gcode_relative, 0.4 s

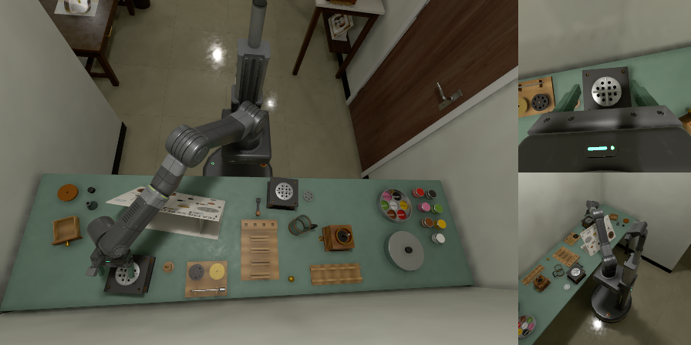R 686 -494 999, 54 -6 -84, -11 -99 0, 92. Base. Camera 688 -121 2003, -37 15 -92, 4 99 14

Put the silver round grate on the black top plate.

G91 G1 X-0.2 Y0.4 Z15.9
